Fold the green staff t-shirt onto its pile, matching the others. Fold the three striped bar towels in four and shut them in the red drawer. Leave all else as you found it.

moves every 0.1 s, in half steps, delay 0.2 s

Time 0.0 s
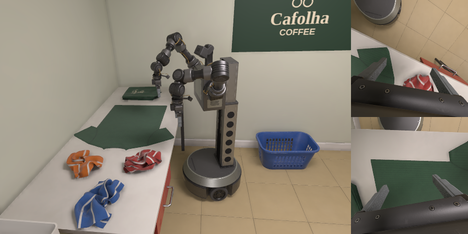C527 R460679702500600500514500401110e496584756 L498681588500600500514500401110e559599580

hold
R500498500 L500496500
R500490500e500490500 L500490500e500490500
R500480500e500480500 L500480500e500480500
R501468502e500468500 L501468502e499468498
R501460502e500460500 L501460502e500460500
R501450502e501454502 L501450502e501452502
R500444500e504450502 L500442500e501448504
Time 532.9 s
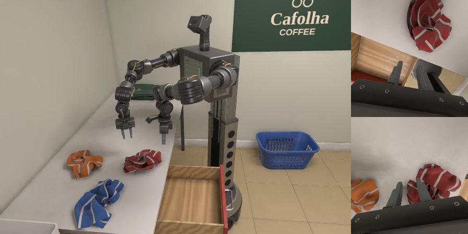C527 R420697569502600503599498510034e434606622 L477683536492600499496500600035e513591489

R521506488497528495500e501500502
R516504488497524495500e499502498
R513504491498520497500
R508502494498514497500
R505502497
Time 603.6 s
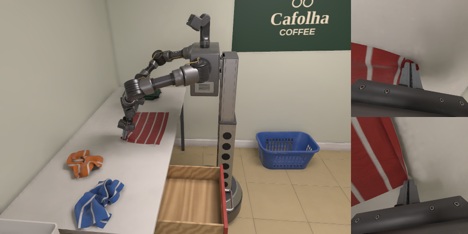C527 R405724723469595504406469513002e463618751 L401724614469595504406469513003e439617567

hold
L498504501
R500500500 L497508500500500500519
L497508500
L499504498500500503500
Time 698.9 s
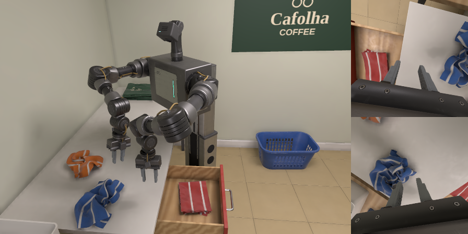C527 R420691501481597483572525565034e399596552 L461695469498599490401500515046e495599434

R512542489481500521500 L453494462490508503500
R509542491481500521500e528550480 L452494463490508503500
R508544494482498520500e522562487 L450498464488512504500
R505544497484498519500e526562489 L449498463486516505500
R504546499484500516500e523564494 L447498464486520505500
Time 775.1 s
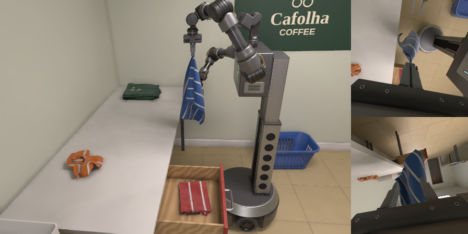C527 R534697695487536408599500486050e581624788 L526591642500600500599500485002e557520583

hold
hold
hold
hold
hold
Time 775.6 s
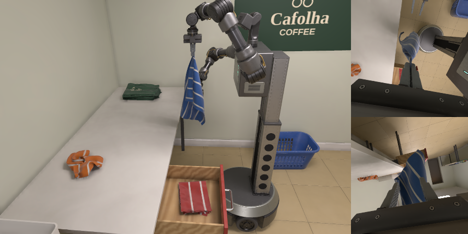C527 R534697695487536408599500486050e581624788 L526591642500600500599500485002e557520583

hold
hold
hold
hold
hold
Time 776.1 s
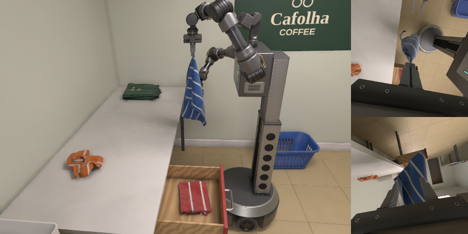C527 R534697695487536408599500486050e581624788 L526591642500600499599500485002e557520583

hold
hold
hold
hold
hold
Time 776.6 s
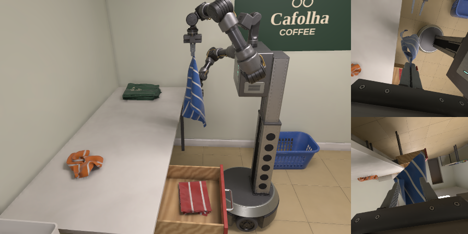C527 R534697695487536408599500486050e581624788 L526591642500600500599500485002e557520583

hold
hold
hold
hold
hold
hold
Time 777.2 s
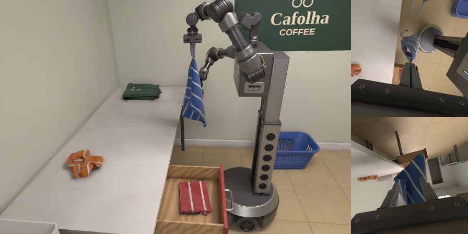C527 R534697695487536408599500486050e581624788 L526591642500600499599500485002e557520583

hold
hold
hold
hold
hold
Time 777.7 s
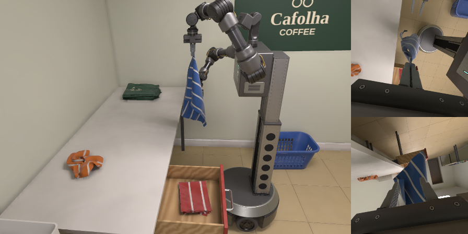C527 R534697695487536408599500486050e581624788 L526591642500600499599500485002e557520583

hold
hold
hold
hold
hold
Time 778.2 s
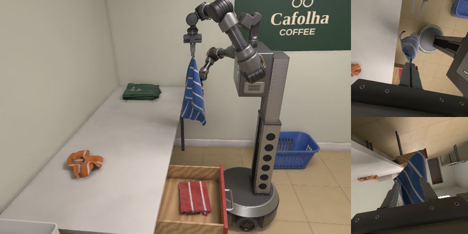C527 R534697695487536408599500486050e581624788 L526591642500600499599500485002e557520583

hold
hold
hold
hold
hold
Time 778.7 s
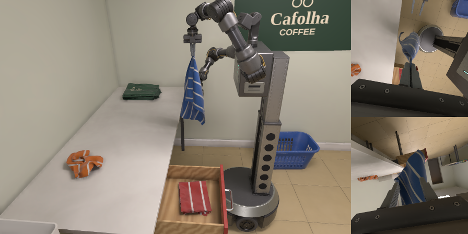C527 R534697695487536408599500486050e581624788 L526591642500600500599500485002e557520583

hold
hold
hold
hold
hold
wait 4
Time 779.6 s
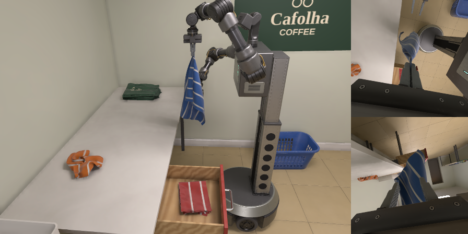C527 R534697695487536408599500486050e581624788 L526591642500600499599500485002e557520583

hold
hold
hold
hold
hold
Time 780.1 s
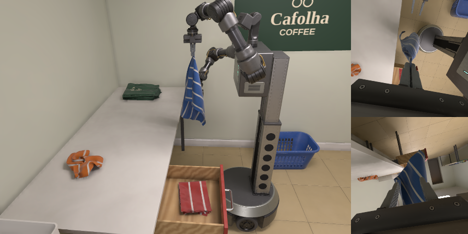C527 R534697695487536408599500486050e581624788 L526591642500600499599500485002e557520583

hold
hold
hold
hold
hold
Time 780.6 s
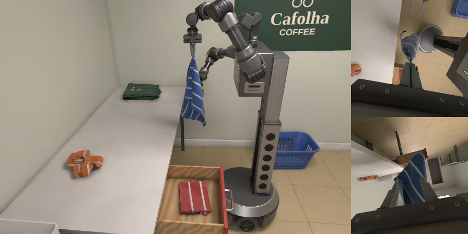C527 R534697695487536408599500486050e581624788 L526591642500600500599500485002e557520583

hold
hold
hold
hold
hold
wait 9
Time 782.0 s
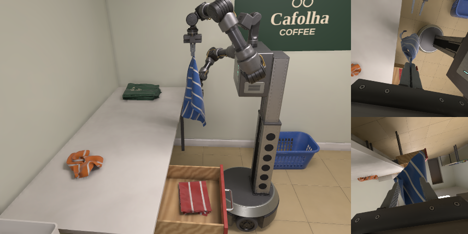C527 R534697695487536408599500486050e581624788 L526591642500600499599500485002e557520583

hold
hold
hold
hold
hold
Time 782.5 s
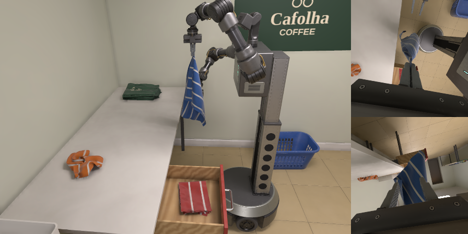C527 R534697695487536408599500486050e581624788 L526591642500600499599500485002e557520583

hold
hold
hold
hold
hold
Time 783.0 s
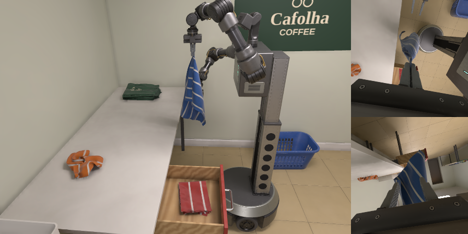C527 R534697695487536408599500486050e581624788 L526591642500600499599500485002e557520583

hold
hold
hold
hold
hold
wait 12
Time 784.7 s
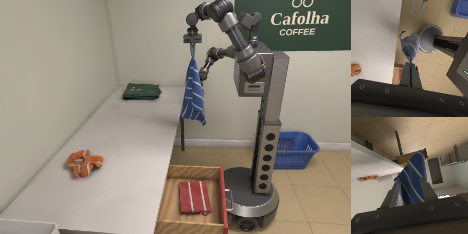C527 R534697695487536408599500486050e581624788 L526591642500600500599500485002e557520583

hold
hold
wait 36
R498496494498504501500
R496494488497508500500
R493490480496512501500
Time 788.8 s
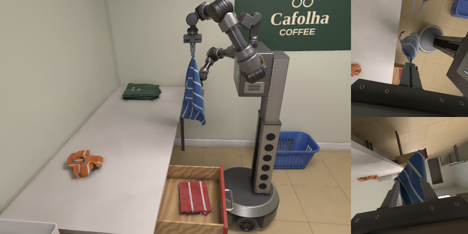C527 R534696694485535408599500484050e581625788 L526591642500600499599500485002e557520583

R490488475494516502500
R487488472495520503500
R488488469494522502500
R484488467492524503500
R484492467492524503500
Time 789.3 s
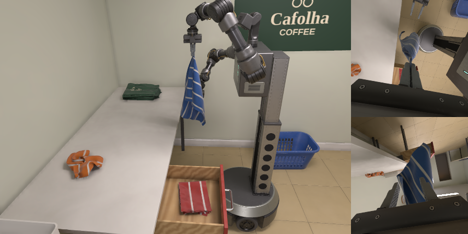C527 R531694688472531409596500471050e583628787 L526591642500600499599500485002e557520583

R484494467494522502500
R482494468494522502497
R482494464492522503500e489534481
R480496465493524505500
R480498465495524503500
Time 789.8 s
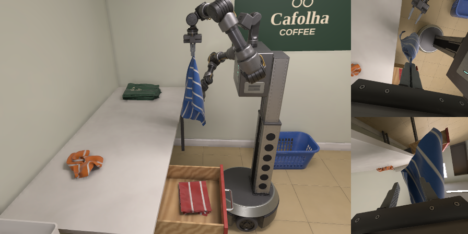C527 R527692680454525415588500453050e582636784 L526591642500600499599500485002e557520583

R477500467495522503500
R472500464495522503500
R467502464495522503500
R467506467495522503500
R469508473497520502500
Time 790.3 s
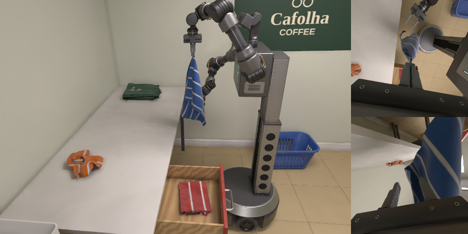C527 R520692671438520424577500437047e579648776 L526591642500600499599500485002e557520583

R475506479497514502500
R481502484498510501500
hold
hold
hold
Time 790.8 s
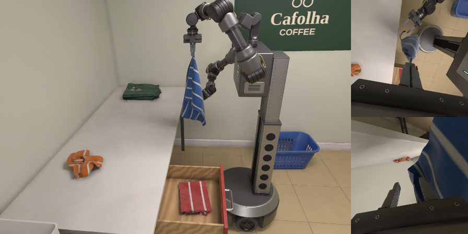C527 R514693666429518431570499428047e577655769 L526591642500600500599500485002e557520583

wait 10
R492502489501500502500
R482504478500502503500e479508478
R476506470
R474506470
R474506470
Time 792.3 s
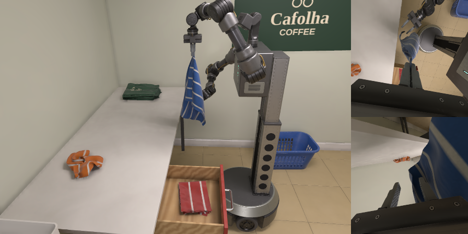C527 R512694664429517432569500428047e574657766 L526591642500600499599500485002e557520583

R477506475
R488504487
R497500495
hold
R502498499500500500488
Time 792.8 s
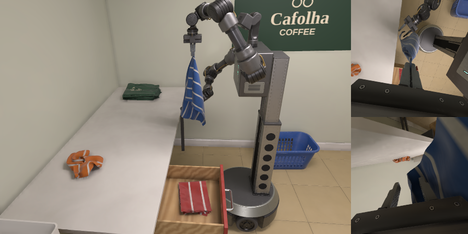C527 R507695658429517432569500428047e570659761 L526591642500600500599500485002e557520583

R500500500
hold
hold
R500500500500500500489
hold
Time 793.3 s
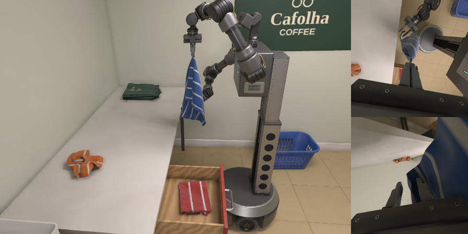C527 R507695658429517432569500428035e570659761 L526591642500600500599500485002e557520583

R500500500500500500489
hold
R500500500500500500494
hold
R500500500500500500495
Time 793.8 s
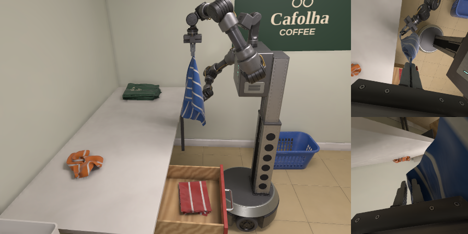C527 R507695658429517432569500428007e570659761 L526591642500600500599500485002e557520583

hold
hold
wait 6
R506496505505498497500 L499506496
R511490512508494494500 L500516490
R515484521513492491500 L498528484
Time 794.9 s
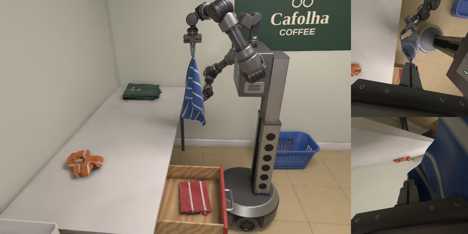C527 R508695659429519432570500428002e570658762 L526592642500600499599500485002e557520583

R519482526516490488500 L498538480
R521482529520488486500 L497544475
R523480533521486485500 L497546475
R523478533521486485500 L497546475
R523478533520486483500e486416535 L499548474
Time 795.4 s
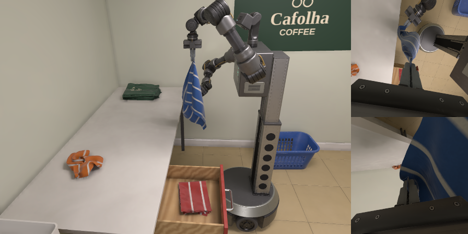C527 R512691665438534430575503434002e569644772 L525601637500600500599500485002e551524577

R523480533520486483500e484414529 L497548472
R522480531521486485500 L497548472
R522480531521486485500 L496548473
R522482531521486485500 L497550472500498500500
R522482531522486482500 L497550472
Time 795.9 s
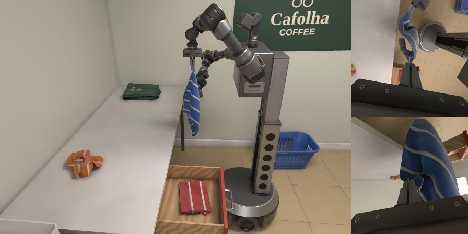C527 R518686673451554431583503444002e566624779 L524613630500600500599500485002e544529570

R521482529522486482500 L497550472
R520484528521486485500 L496548473e482520478
R520486528521486485500 L496550471e483520480
R518486529522486487500 L497550472
R516484530523488488500 L497550472
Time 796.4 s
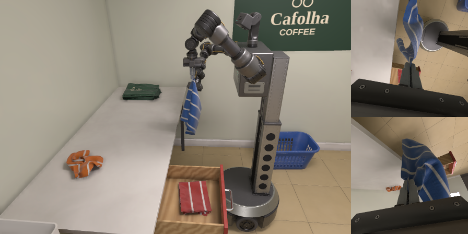C527 R523681681467571438589501454002e563608780 L523626623500600499599500486002e539535565

R516486530526488491500 L497552472
R517486527526488491500 L495550472
R516486526527488490500 L496550471501500502500
R515486528527490490500 L496552471
R514486527526490491500e477444472 L496552471
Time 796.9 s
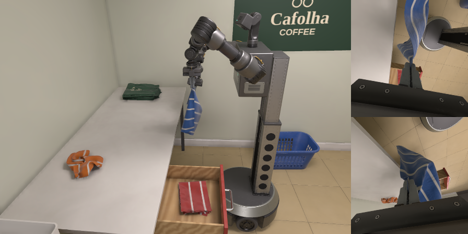C527 R528677689480587454593502464002e559594776 L522640616500600500599500486002e533543560

R514486527526488491500 L496552471
R514486530527488493500 L496552471
R513486528526488491500 L496552471e484532484
R514488527526490491500 L496554471e484532484
R513488525526490491500 L496554471e484534484
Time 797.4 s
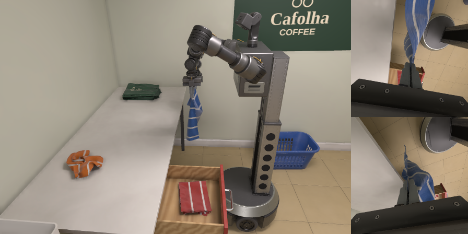C527 R531674696489595471596503473002e554582769 L521652609500600500599500486002e528551555

R513488525527488493500 L496552471
R510488525526488491500 L496552471
R510490520523490494500 L497548472
R508492519520492493500 L497544475
R506494515515494494500 L499532481
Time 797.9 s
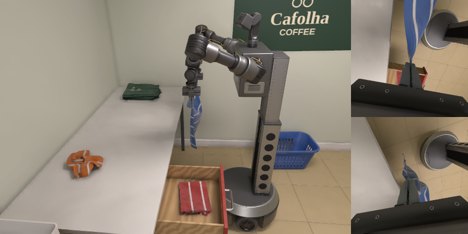C527 R534672702497600492598501482002e549573760 L520665602500600500599500486002e524561551

R505494511512494496500 L499522488e492526489
L501512494
hold
L500500500
hold
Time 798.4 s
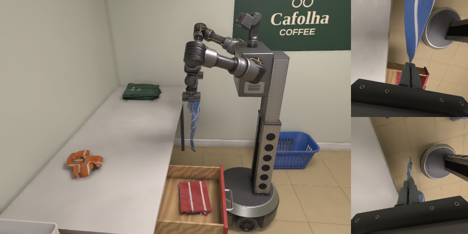C527 R535670704500600501599500486002e547570755 L520671599500600500599500486002e522566548

L500498500
R500500500
hold
hold
hold
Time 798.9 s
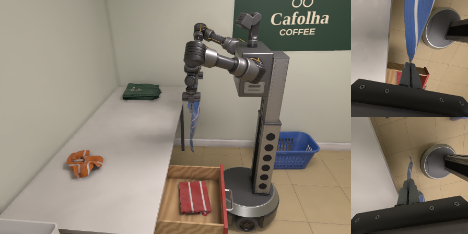C527 R535671704500600501599500486002e547570755 L520671599500600500599500486002e522566548

hold
hold
hold
hold
hold
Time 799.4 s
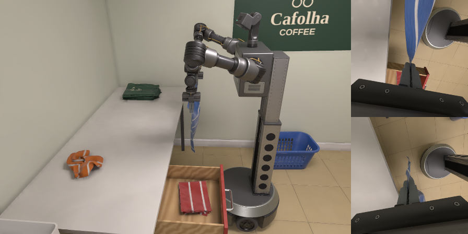C527 R535671704500600500599500486002e547570755 L520671599500600500599500486002e522566548

hold
hold
hold
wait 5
R501506504 L500502497
R500512507 L499506496
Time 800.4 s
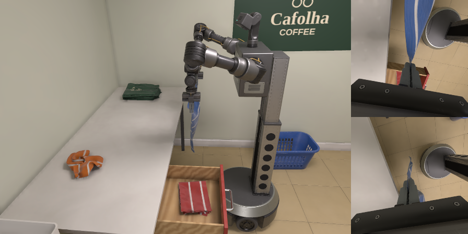C527 R535671704500600500599500486002e547570755 L520671599500600500599500486002e522566548

R503520510 L499510491
R503524510 L497512490
R502526513 L498512487
R501524512e501514509 L499512488e496522483
R503520510e500510507 L499510491e496526481
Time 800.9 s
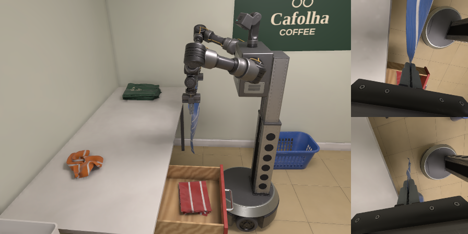C527 R535676707500600500599500486002e547574757 L519673596500600500599500486002e522568547

R502512506500500500500 L500506493e497524482
R500506503 L499502496
hold
R501500502
hold
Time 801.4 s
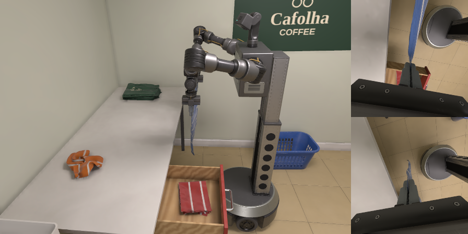C527 R535678708500600500599500486002e547576758 L519674595500600500599500486002e521572543

hold
L500500500
hold
hold
hold
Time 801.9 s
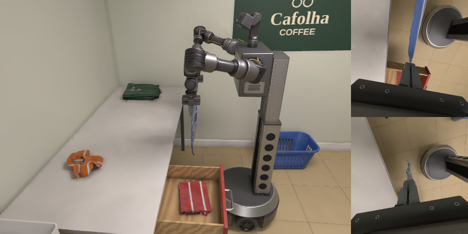C527 R535678708500600500599500486002e547576758 L519674595500600500599500486002e521572543

hold
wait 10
R491506501 L491508501
R480516502498500501500 L480516502
R467526506500500503500 L465526503501500502500
R457532509501500504500 L455534505501500504500
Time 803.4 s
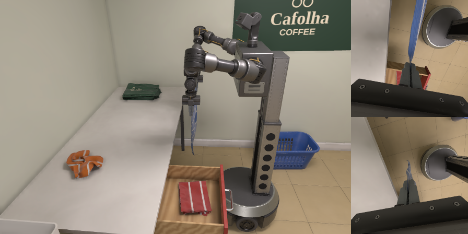C527 R534679708500600500599500486002e546577758 L518675595500600500599500486002e521574544

R450536509501500504500 L447540506
R447540508501500504500 L446542507501500504500
R447540508499500506500e490546500 L443542506502500506500
R447540508500500507500e491548501 L443542509502502506500
R445540509 L443542509502502506500e488548511
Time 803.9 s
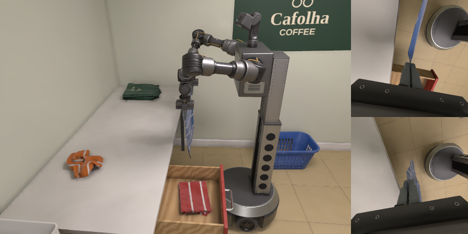C527 R521689710497600500599503486002e544586757 L505686597497600501599503486002e518582547

R445540509502500506500 L444542508501500504500e488552511
R451538508 L449540504501500504500e491540511
R457532506501500504500 L455534503501500504500e491530519
R470524506501498504500 L466524504501500504500
R479514505 L478516503501500504500
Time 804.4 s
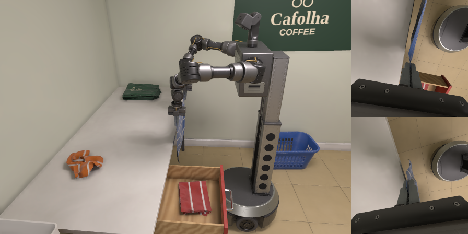C527 R510698712493600501599507485002e541594755 L492695599494600501599506485002e515592550

R490508503500500503500 L488508501
hold
hold
hold
hold
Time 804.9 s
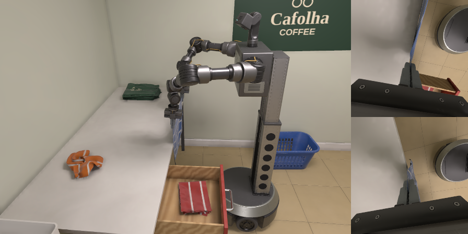C527 R506701713491600501599509486002e540596754 L488698599492600502599508486002e514594551

R501500502
hold
L500500500
B504500500
B512500499
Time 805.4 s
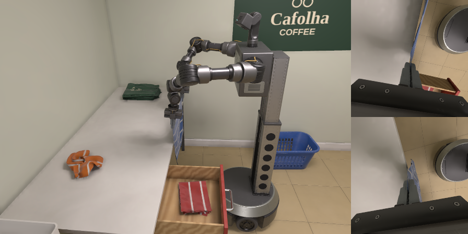C527 R506701713491600501599509486002e540596754 L488698599492600502599508486002e514594551

B524500499
B536500498
B546500498
B554500498
B560500497
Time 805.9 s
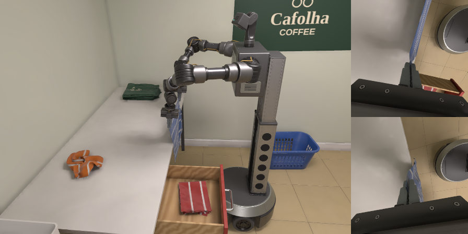C527 R496700715491600501598509485002e527596756 L478698601491600502599509485002e500594554

B564500497
B566500497
B566500497
B563500496
B558500497
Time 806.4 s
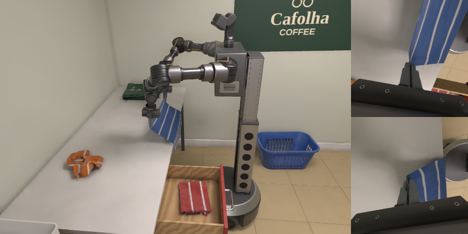C527 R464701720491600501598509485002e495596761 L445698606492600502598508485002e467594559

B551500498
B543500498
B533500498
B521500499
B510500499
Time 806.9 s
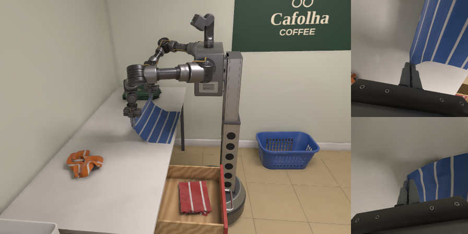C527 R437701725492600501598508484002e471596765 L417698611492600502598508484002e441594563

hold
hold
hold
hold
hold
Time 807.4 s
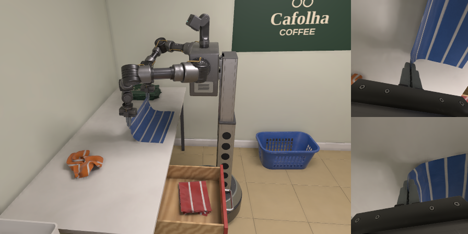C527 R434701726491600501598509483002e469596766 L414698612492600502598509483002e438594564

hold
hold
hold
hold
hold
